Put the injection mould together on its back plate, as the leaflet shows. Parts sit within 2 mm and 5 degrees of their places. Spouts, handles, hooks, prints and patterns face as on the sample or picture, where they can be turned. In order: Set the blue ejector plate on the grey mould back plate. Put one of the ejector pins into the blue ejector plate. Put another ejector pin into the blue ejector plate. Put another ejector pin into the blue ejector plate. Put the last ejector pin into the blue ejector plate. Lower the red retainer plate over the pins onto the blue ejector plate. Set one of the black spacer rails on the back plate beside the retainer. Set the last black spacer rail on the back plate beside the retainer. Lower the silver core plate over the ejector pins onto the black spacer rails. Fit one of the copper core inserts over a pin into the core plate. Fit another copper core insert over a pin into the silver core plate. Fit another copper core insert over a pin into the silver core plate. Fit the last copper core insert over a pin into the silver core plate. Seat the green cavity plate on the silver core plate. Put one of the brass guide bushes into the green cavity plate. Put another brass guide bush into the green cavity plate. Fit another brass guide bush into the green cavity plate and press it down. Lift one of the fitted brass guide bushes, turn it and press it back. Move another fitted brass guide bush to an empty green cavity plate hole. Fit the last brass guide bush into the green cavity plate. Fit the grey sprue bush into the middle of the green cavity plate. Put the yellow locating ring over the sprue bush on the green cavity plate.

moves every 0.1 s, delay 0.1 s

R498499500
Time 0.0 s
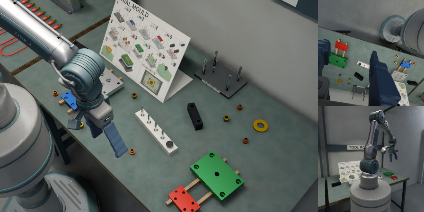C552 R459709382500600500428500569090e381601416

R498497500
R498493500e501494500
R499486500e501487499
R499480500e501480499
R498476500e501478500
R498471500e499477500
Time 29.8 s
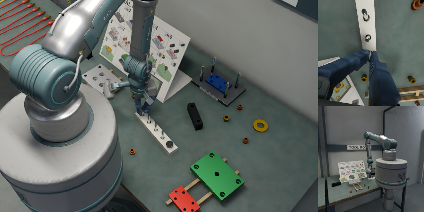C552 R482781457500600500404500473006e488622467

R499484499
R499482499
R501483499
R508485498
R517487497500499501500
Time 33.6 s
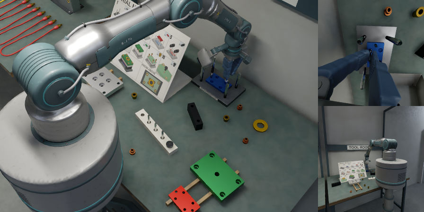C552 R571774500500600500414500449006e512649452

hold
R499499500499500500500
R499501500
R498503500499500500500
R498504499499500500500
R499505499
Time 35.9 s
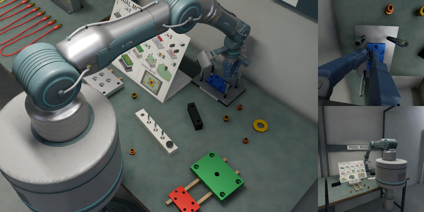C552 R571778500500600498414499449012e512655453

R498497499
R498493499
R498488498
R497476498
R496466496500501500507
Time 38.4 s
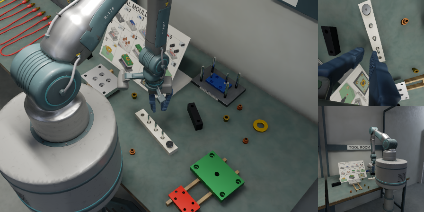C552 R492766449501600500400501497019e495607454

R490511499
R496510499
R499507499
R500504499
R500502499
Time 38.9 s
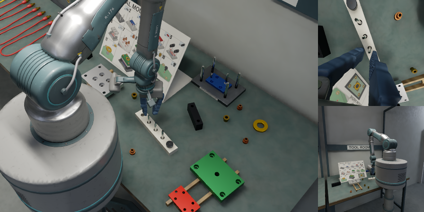C552 R488771449500600500400500499019e495612457

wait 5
R500499499
hold
hold
hold
R500502500500500499500
R499506500
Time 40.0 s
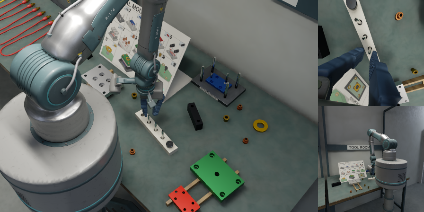C552 R489771449500600500400500499019e495613457

R499511499
R499514499500499500500
R500516499
R499515499
R500512499
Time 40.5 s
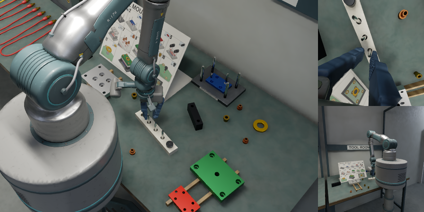C552 R489778449500600500400500498019e497621459

R500508499
R500504499
R500501500
hold
R500499500500500500481
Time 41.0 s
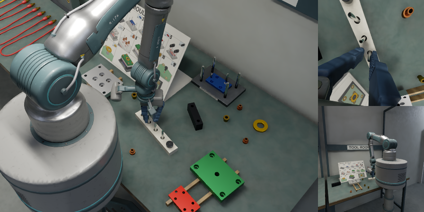C552 R489782449500600500400500498019e498623460

R500499499
hold
hold
hold
hold
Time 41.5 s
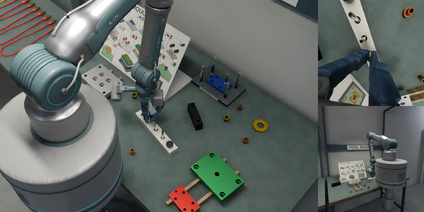C552 R489782449500600500400500498006e498623460

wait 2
R499496499
R499493499
R499488499
R499485499
R500482500
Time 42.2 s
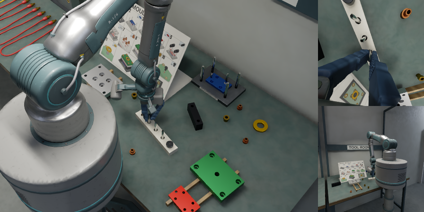C552 R489778449500600500400500498006e497619459

R501482500
R506482504501501500500
R513482507
R524480514500503500500
R534479519500504500500
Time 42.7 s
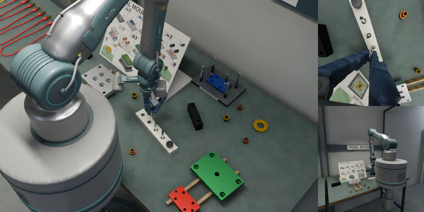C552 R494769452500600500400500500006e496609454

R541478524500504500500
R544477526500504500500
R545477528500505500500
R545477527500505500500
R546477527500505499500
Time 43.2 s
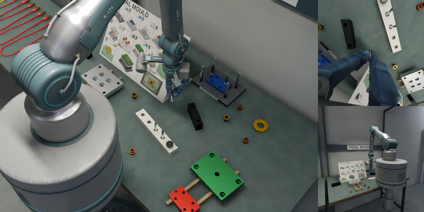C552 R516758465500600500400500508006e497602448

R546477527500504499500
R546477527500504499500
R546477527500505499500
R545477527500505499500
R545477527500505499500
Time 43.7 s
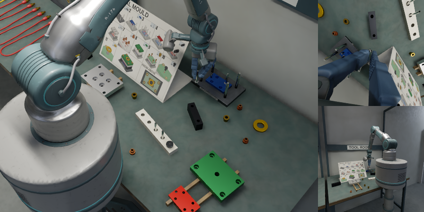C552 R540747479500600499401500516006e500603445

R545477527500504500500
R544479526500504500500
R538489523501504499500
R531501519501504499500
R520520512
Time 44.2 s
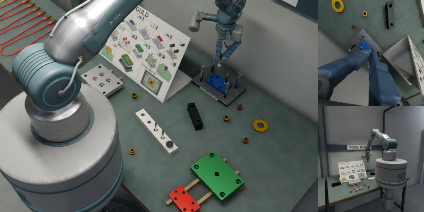C552 R561741492500600499403500524006e505613447

R511536507
R504549502
R500554500
R498551499
R499544499
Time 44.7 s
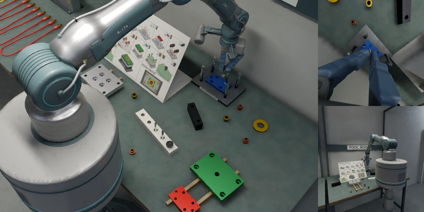C552 R564764494500600499403500524006e510633451

R499530499
R499519499
R499507500
R498502499
hold
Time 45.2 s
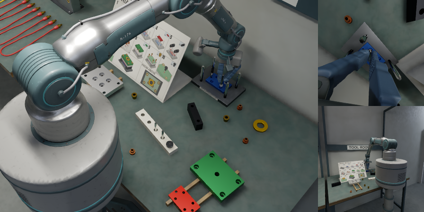C552 R564774494500600499403500524006e512641452

hold
hold
R499499500
R499501500
R498503500
R498504499500501500500
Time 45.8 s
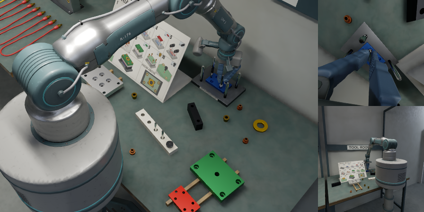C552 R564775494500600499403500524006e512642452

R499504500
R499505500
R499504500
R499503499
R499501499
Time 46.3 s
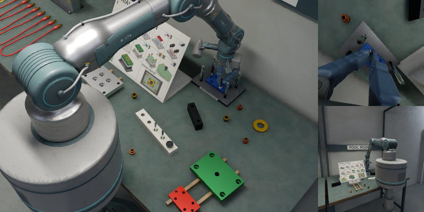C552 R564778494500600499403500525006e512644452

hold
R499499499
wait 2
R499499499500500500510
R499499499500500500506
hold
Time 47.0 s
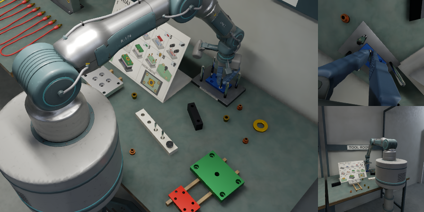C552 R564778494500600499403500525014e512645452

hold
hold
hold
R498498500
R498497500
R498493500
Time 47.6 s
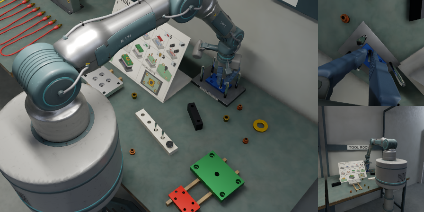C552 R564778494500600499403500525012e512644452

R499487500
R499471500
R499455500
R498443500
R497442499500500500506
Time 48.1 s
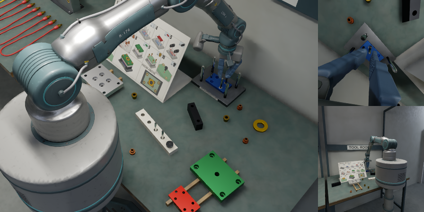C552 R564759494500600500403500525012e510631451

R494448496
R489458490500501501500
R480474481499502501500
R473487472499503501500
R466500465500504500500
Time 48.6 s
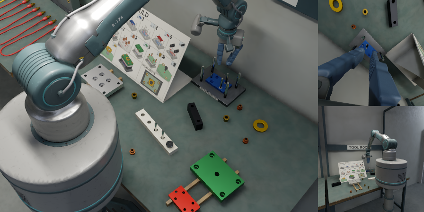C552 R555744486500600500404500528018e505611446

R462506461500505500500
R460510459500505500500
R460510459499505501500
R460510459499505501500
R460510459500504501500
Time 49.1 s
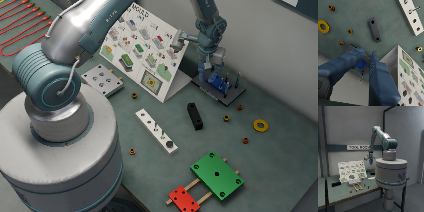C552 R538749467500600500406500535018e502600440

R460509459500504500500
R460510459500505500500
R460510459500505500500
R460510459499505501500
R460510460499504501500
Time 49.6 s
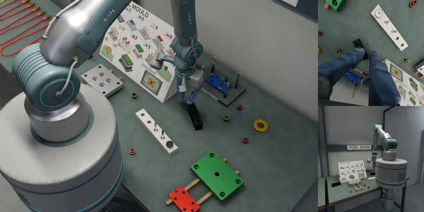C552 R516755445500600500410500544018e502597436

R462511461500504500500
R467513466500504500500
R474515474
R484519484499502500500
R491522491
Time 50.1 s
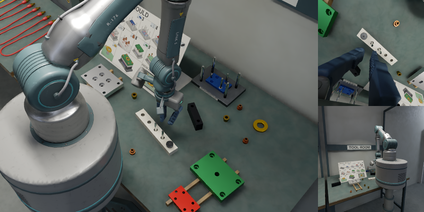C552 R503763432500600500412500548018e507602435

R496522496
R498519499
R499513500
R499508500
hold
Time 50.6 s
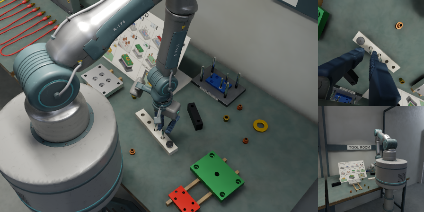C552 R503771431500600500412500548018e512612437

hold
hold
hold
R498502501
R498506501500501500500
R498511502
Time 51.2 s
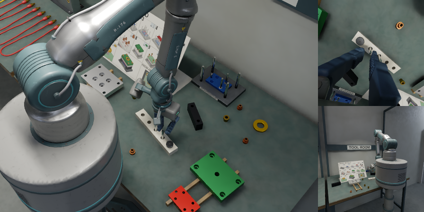C552 R502773431500600499413500549018e512613438

R498514501501501500500
R498516501
R498516500
R499513500
R499509500
